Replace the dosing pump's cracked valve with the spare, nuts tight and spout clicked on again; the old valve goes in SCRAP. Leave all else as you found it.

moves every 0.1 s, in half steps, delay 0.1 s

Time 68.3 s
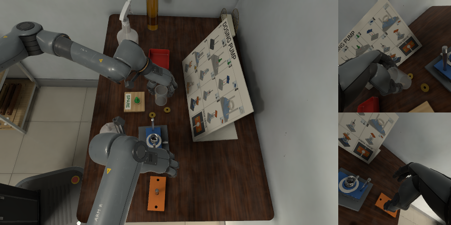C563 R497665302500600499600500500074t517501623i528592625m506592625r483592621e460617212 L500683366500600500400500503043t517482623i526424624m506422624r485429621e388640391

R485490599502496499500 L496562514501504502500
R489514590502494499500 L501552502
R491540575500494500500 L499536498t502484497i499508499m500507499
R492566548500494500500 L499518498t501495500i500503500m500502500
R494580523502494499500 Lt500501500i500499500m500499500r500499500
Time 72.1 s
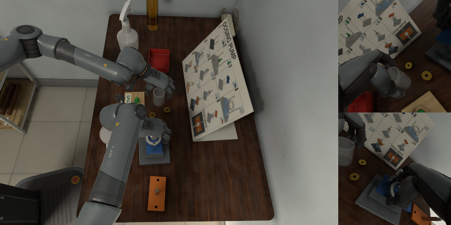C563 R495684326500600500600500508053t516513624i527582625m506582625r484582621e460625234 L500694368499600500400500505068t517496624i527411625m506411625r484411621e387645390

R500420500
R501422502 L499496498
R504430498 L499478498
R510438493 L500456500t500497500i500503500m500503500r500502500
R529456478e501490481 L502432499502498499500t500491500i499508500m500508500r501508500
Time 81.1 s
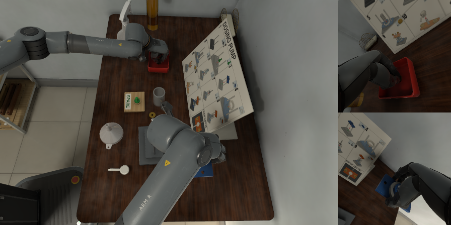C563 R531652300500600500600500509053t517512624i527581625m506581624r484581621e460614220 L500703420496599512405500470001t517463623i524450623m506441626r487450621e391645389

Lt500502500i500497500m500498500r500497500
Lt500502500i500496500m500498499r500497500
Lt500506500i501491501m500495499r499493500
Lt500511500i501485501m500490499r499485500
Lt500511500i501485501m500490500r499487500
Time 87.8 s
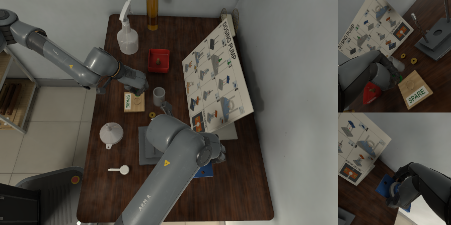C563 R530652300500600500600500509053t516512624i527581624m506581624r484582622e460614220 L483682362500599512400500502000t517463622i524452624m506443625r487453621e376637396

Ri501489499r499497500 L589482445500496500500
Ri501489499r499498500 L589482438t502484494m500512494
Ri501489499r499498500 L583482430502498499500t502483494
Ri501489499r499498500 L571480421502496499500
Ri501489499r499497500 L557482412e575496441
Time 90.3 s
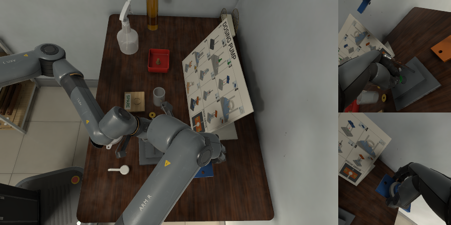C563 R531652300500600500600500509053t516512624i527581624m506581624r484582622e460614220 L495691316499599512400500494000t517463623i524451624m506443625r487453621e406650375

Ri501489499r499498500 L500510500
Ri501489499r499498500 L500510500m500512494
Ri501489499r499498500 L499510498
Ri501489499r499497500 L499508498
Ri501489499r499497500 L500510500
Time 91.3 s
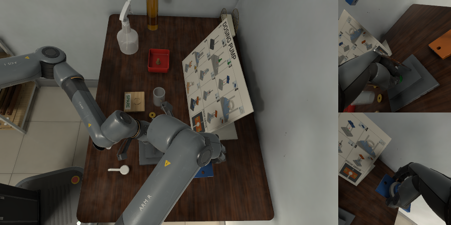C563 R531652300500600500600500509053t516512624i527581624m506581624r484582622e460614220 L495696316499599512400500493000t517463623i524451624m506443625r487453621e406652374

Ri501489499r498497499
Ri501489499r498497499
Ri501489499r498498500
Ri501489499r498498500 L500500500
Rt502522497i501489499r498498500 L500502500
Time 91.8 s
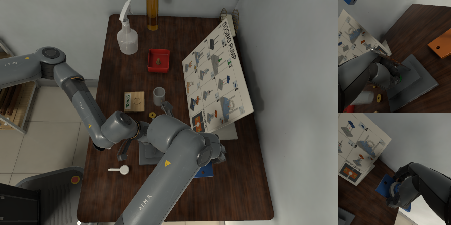C563 R531652300500600500600500509053t516512624i527581624m506581624r484582621e460614220 L495696316499599512400500493000t517463623i524451624m506443625r487453621e406652374

Ri501489499r498498500 Lt500492497m500509495
Ri501489499r498498500 L498504501t500497499m500503499
Ri501489499r498498500 Lt500501500i500499500m500499500r500499500
Ri501489499r498498500 Li500498500m500498500r500498500
Ri501489499r498498500 Lt500501500i500497500m500498500r500497500
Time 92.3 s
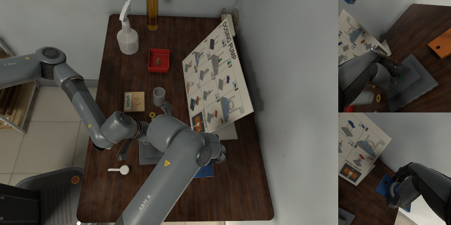C563 R531652300500600500600500509053t516512624i527581624m506581624r484582621e460614220 L495697316500599512400500494002t516465623i524452624m506442626r487452621e406653374

Ri501489499r498498500 Lt500502500i500496501m500498500r500497500
Ri501489499r498498500 Lt500506500i501490501m500494500r499493500
Ri501489499r498498500 L500500500t500512500i502479500m500488499r498482501
Ri501489499r498498500 Lt500512501i502481500m500489499r499485500
Ri501489499r498498500 Lt500508501i501487500r499490499
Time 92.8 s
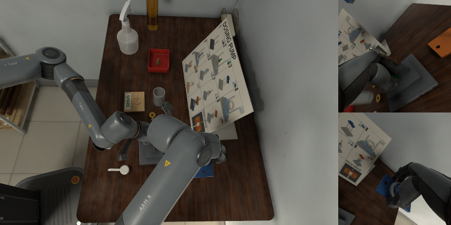C563 R531652300500600500600500509053t516512624i527581624m506581624r484582621e460614220 L495697316499599512400500493021t516473623i525437624m506433625r486440622e406653374

Ri501489499r498498500 Lt500502501m500498500r499492499
Ri501489499r498498500
Ri501489499r498498500 L500496500
Ri501489499r498498500 L500476500
Ri501489499r498498500 L500452500t500502500i500499500m500499500r500498500
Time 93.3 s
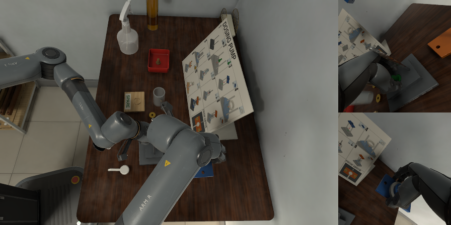C563 R531652300500600500600500509053t516512624i527581624m506581624r484582621e460614220 L495695316499599512400500493032t516477624i526429624m506429625r485429621e406652374

Ri501489499r498498500 L499424498498502501500t500507500i501493500m500493500r499493500e509464509
Ri501489499r498498500 L499404498496504502500t500513500i501488500m500488500r499488500e510456510
Ri501489499r498498500 L501394502496504500500t501517500i502484500m500484500r499484500e510452510
Ri501489499r498498500 L501398511496504500500e506458511
Ri501489499r498498500 L502416533496504500500
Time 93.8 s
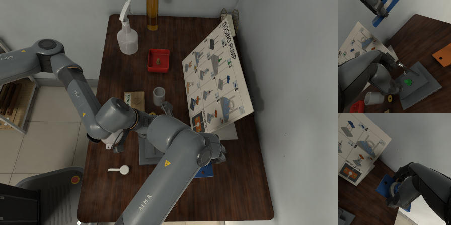C563 R531652299500600500600500509053t516512624i527581624m506581624r484582621e460614220 L495674317500600510400500496059t517491624i527415625m506415625r484415621e408642377

R496500500i501489499r498498500 L504442557494504501500
R481504506i501489499r498498500 L504480584493504499500
R464510513i501489499r498498500 L505508602495504498500
R442516522i501489499r498498500 L506522608496504500500
R424520528i501489499r498498500 L507526605496504500500
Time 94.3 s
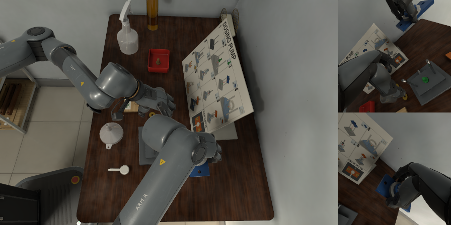C563 R523655302500600500600500509053t516512624i527581624m506581624r484582621e460615218 L497667339500600505400500501068t517496624i527411624m506411625r484411621e398639386

R415524528i501489499r498498500 L507526605496504500500
R412524527i501489499r498498500 L506528604e460494524
R417522527i501489499r498498500 L505528593497502499500
R426520527i501489499r498498500 L504532580496502500500
R442514520i501489499r498498500 L503534551497502499500
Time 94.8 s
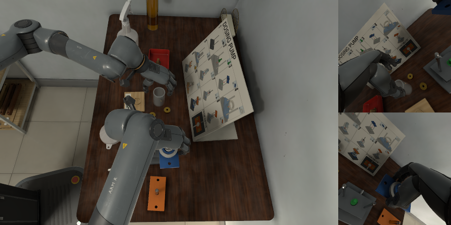C563 R501661309501600500600499509053t516512624i527581624m506581624r484582621e460615218 L499675365499600501400499503068t517496624i527411624m506411625r484411621e389639391

R463510511i501489499r498498500 L501532522499502498500
R482504505i501489499r498498500 L500522504
Ri501489499r498498500
Ri501489499r498498500
Ri501489499r498498500
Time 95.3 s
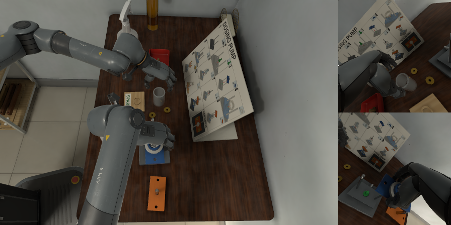C563 R496662311500600500600500509053t516512624i527581624m506581624r484582621e460616219 L499679368500600500400500504068t517496624i527411624m506411625r484411621e387641391

R499500503i501489499r498498500
R498502522498498501500i501489499r498498500e502508524
R498504542i501489499r498498500
R497506561496498500500i501489499r498498500
R494508569495498498500i501489499r498498500
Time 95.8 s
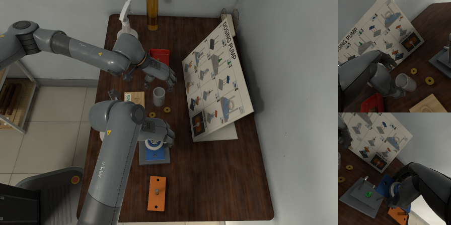C563 R496663317500600499600500510053t516512624i527581624m506581624r484582621e460617227 L499679367500600500400500504068t517496624i527411624m506411625r484411621e387641391

R494512551496500497500i501489499r498498500
R496516527i501489499r498498500
R499512507499500498500i501489499r498498500 L499498498
Ri501489499r498498500
Ri501489499r498498500
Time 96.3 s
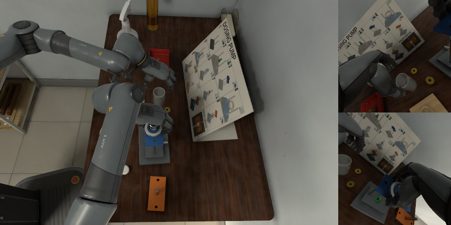C563 R495667326501600496599500510053t517512624i527581624m506581624r484582621e459617236 L499679368500600500400500504068t517496624i527411624m506411625r484411621e387641391

Ri501489499r498498500
Ri501489499r498498500
R500502500i501489499r498498500
R500506500i501489499r498498500
R500508500i501489499r498498500
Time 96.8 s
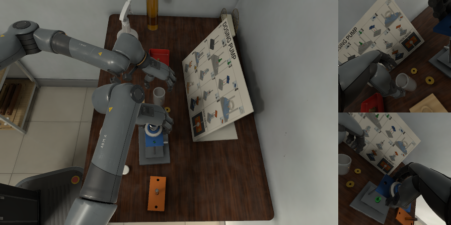C563 R495667326501600496599500510053t517512624i527581624m506581624r484582621e459618236 L499679368500600500400500504068t517496624i527411624m506411625r484411621e387641391

R500508500i501489499r498498500
R500508500i501489499r498498500
R499508498i501490499r498498500
R499508498i501490499r498498500
R500508500i501489499r498498500
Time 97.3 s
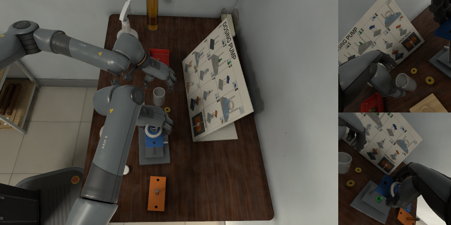C563 R495670326501600496599500510053t517512624i527581624m506581624r484582621e459619236 L499679368500600500400500504068t517496624i527411624m506411625r484411621e387641391

Ri501489499r498498500
Ri501489499r498498500
Ri501489499r498498500
Ri501489499r498498500
R500502500i501489499r498498500
R499520498i501489499r498498500
R499540498503500501500i501489499r498498500
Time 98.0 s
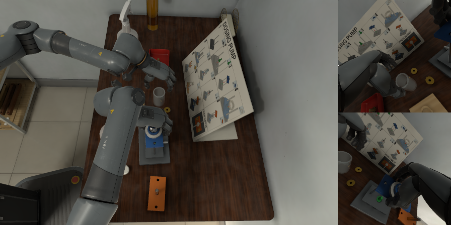C563 R495672326501600496600499510053t517512624i527581624m506581624r484582621e459620236 L499679368500600500400500504068t517496624i527411624m506411625r484411621e387641391

R497556499i501489499r498498500
R499576498i501490499r498498500
R501566502i501489499r498497500
R498562501503500501500i501489499r498498500
R497556499i501490499r498498500e497538499
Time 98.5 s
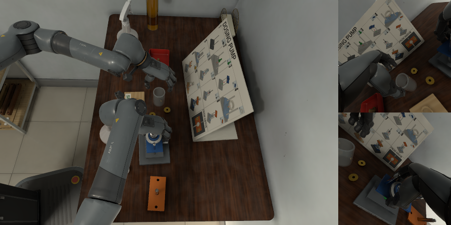C563 R495688326500600497600500510053t517512624i527581624m506581624r484582622e459627236 L499680368500600500400500504068t517496624i527411624m506411625r484411621e387641391

R497552499i502490499r498498500e497530499
R500542500i502490499r498498500e496522502
R500528500t501517498i501492500m500494499r499498500e497516499
R500514500t500506500i500497500m500498500r499499500e499504498
Rt500499500i500501500m500501500r500501500
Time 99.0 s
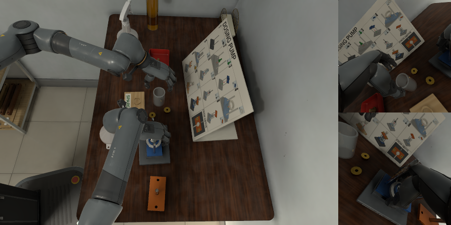C563 R495698326500600498600500510053t516512624i527582625m506582624r484582622e458633237 L499680368500600500400500504068t517496624i527411624m506411625r484411621e387641391

Rt500499500i500501500m500501500r500502500
Rt500499500i500502500m500502500r500503500
Rt500498500i500502500m500503500r500503500
Rt500494500i501505500m500507501r499506500
Rt500490500i501508500m500509501r499508500
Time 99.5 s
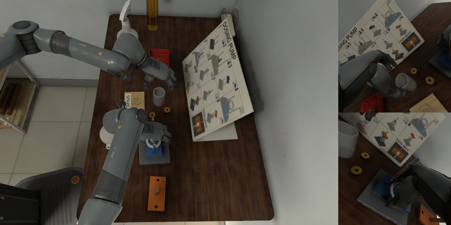C563 R495698326500600498600500510061t516508624i527585625m506585624r484586622e458632237 L499679368500600500400500504068t517496624i527411624m506411625r484411621e387641391

Rt500493500m500507500
Rr500503499
L500502500
L501518502
L502538504
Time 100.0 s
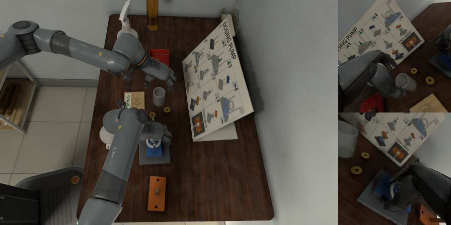C563 R495698326500600498600500510074t516501624i528592625m506592624r483592621e458632237 L499681368500600500400500504068t517496624i527411624m506411625r484411621e387642391

L502552504
L501554502t500499500i500504500m500503500r500503500
L500548500t500493500i499509500m500508500r501508500
L498536501t500490500i499513500m500512500r501512500
L499518498t500490500i499512500m500512500r501512500
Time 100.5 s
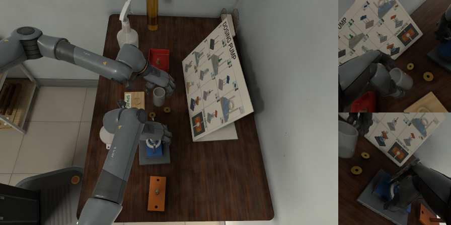C563 R495698326500600498600500510074t516501624i528592625m506592624r483592621e458632237 L500693368500600500400500504056t517491624i527419625m506418625r484418621e387647390

L499506498t500490500i499510500m500511500r501511500
Lt500491500i500498500m500505500r500505500
Lt500498500i500501500m500500499r500504500
Lt501490498i500505499m500502498r500502500
Lt501483497i499512498m500506498
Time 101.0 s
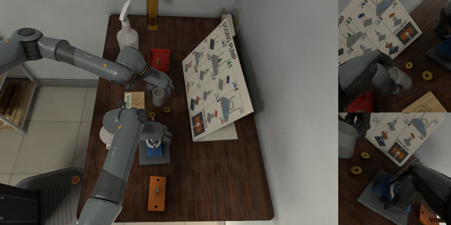C563 R495698326500600498600500510074t516501624i528592625m506592624r483592621e458632237 L500694368500600500400500504045t517485624i526425625m506424624r485429621e387647390

Lt501481496m500507498
Lt501479496i499514497m500510498r500502500
L500498500r500504500
hold
Li499513498m500510498
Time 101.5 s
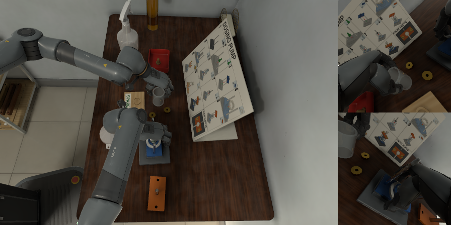C563 R495698326500600498600500510074t516501624i528592625m506592624r483592621e458632237 L500694368500600500400500504043t516485623i526426624m506424625r486432621e387647390

hold
R499490498
R499470498
R500444500
R500422500
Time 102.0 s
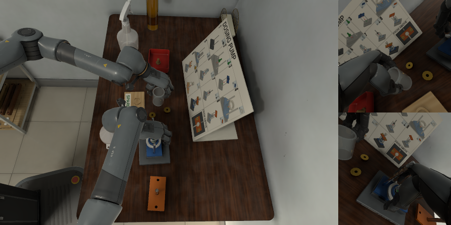C563 R495690326500600498600500510074t516501624i528592625m506592624r483592621e459629236 L500694368500600500400500504043t516485623i526426625m506424625r486433621e387647390

R498408501t501505500i499494500m500494500r501494500
R500402500500502500500t501511500i499488500m500488500r501488500
R501402497500504500500t500511500i499488500m500488500r501488500 Lt503479497
R501408490500506500500t500511500i499488500m500488500r501488500e500466491
R503430476500506500500t500510500i499489500m500489500r501489500
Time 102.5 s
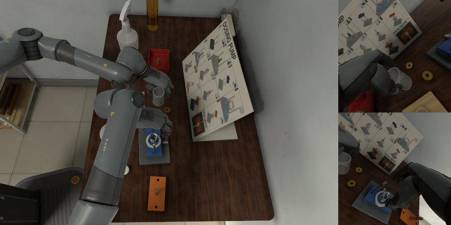C563 R495665325500600499600500507047t517514624i526577625m506578624r485577621e459618234 L500694368500600500400500504043t517485624i526426625m506425625r486433621e387647390

R505462454501506502500t500510500i500495500m500495500r500495500
R507492433501506502500i500496500m500495500r500496500 L499488498
R509518416500506500500t500503500r500498500 L501468497
R510532408500506500500t500500499m500499500 L504454486500498500500
R510538406501506502500t501507499i500494499m500498500 L509454466
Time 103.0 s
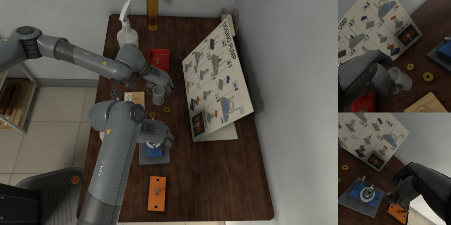C563 R497665307500600499600500502034t517521624i526571625m506572624r485572621e460617217 L500689367500600500400500504043t517485624i526426625m506425625r486433621e387645390

R510538406501506502500t500503500i500498500m500499500 L516456441500498500500
R510536406500506500500t501510498i500495499m500497499 L522456420500496500500
R510534408t499498500i500503500m500500501 L525454407
R508532414500504500500m500501500 L526454404500496500500e555490468
R507528428501504502500 L525454403500496500500e558484464
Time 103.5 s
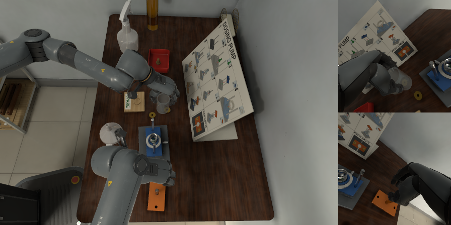C563 R500675283501600500600499497028t517525623i526570624m506571625r485571621e456620195 L505677346500600500400500501043t517485624i526426625m506425625r486433621e399643384

R505520450501504502500t500497501 L526454404500496500500
R503510471498500501500 L522454406500496500500
R501504488498492501500 L519456410500496500500
R499500498500482500500 L499464423500496500500
R498500501500476500500 L468474445500496500500
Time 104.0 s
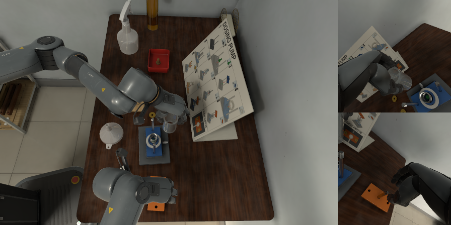C563 R501678275500600500600500502032t517522624i526571624m506571624r485571621e452620188 L510665322500600500400500497043t517485624i526426625m506425625r486433621e412640373

R498498501500470500500 L442486465
R499498503500468500500 L430500483500498500500e471508530
R500498500500470500500 L440516494500496500500
R500500500500472500500 L465528498
R500500500500476500500 L487528500
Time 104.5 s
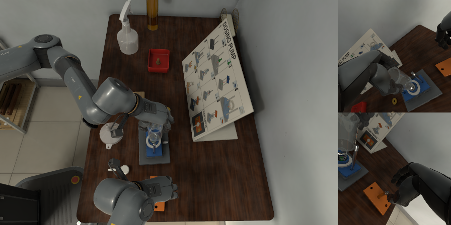C563 R501678275500600500595500530032t517522624i526571624m506571624r485571621e449620183 L495666317501600500400501494043t517485624i526426625m506425625r486433621e407642378

R500500500500482500500
R500500500501490502500 L500502500
hold
hold
hold
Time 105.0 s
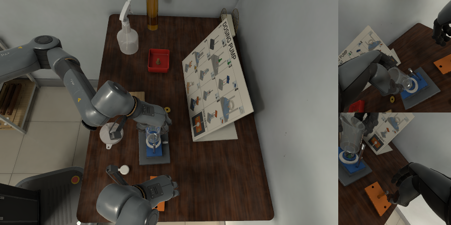C563 R501678275500600500593500538032t517522624i526571624m506571624r485571621e449620182 L495668317500600500400500494043t517485624i526426625m506425625r486433621e406643378

L500502500
L500506500
L500510500
L500510500
L498510501
L498512501
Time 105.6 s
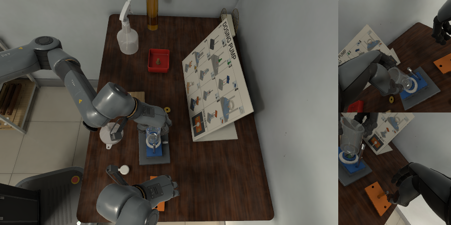C563 R501678275500600500593500538032t517522624i526571624m506571624r485571621e449620181 L495670317500600500400500494043t517485624i526426625m506425625r486433621e406644378

L500512500
L500510500
L500510500
L500510500
L500510500500498500500
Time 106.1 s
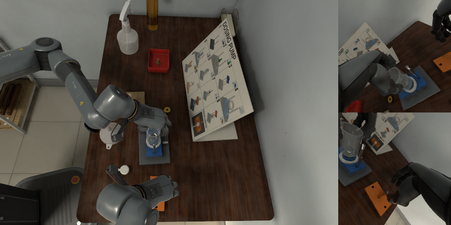C563 R501678275500600500593500538032t517522624i526571624m506571624r485571621e449620181 L495674318500600500400500494043t517485624i526426625m506425625r486433621e405646378

L500510500
L500510500
L500510500
L500510500
L500510500
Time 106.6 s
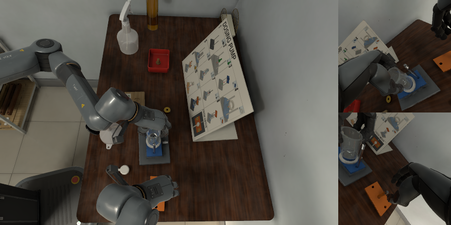C563 R501678276500600500593500538032t517522624i526571624m506571624r485571621e449620182 L495676317500600500400500493043t517485624i526426625m506425625r486433621e405647378

L500510500
L498512501
L498512501
L500510500
L500506500
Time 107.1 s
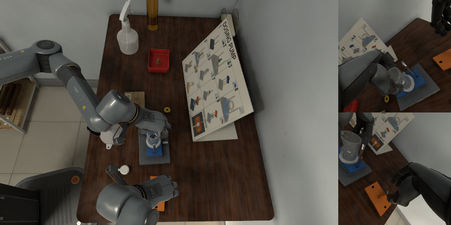C563 R501678276500600500593500538032t517522624i526571624m506571624r485571621e449620182 L495680318500600500400500493043t517485624i526426625m506425625r486433621e404648378

hold
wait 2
L500502500
L500504500t503484497i499509498m500507498
Lt501494500i500503500m500502500
L500502500t500501500i500499500m500499500r500499500
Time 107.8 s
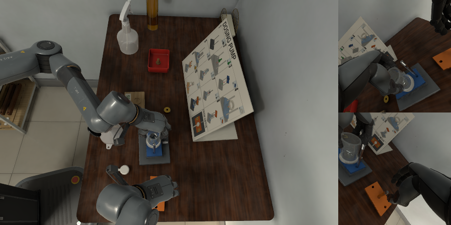C563 R501678275500600500593500538032t517522624i526571624m506571624r485571621e449620182 L495680318500600500400500493044t518486624i526426625m506425625r486433621e404649378

Lt499501500i500499500m500498500r500498500
Lt499501500i500498500m500498500r500497500
Lt500502500i500498500m500497500r500497500
Lt500505500i501493500m500494500r499493500
Lt500509500i501489500m500490500r499484500
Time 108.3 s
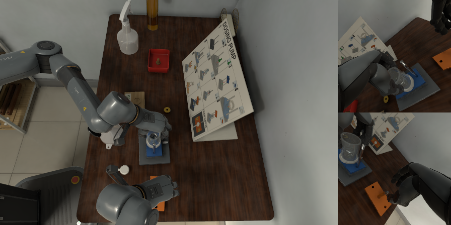C563 R501678275500600500593500538032t517522624i526571624m506571624r485571621e449620182 L495681318500600500400500493049t517488624i526423625m506422625r485430621e404649378

Lt500507500i501489500m500490500r499484500
Lr499487500
hold
Lr500497500
L499496498
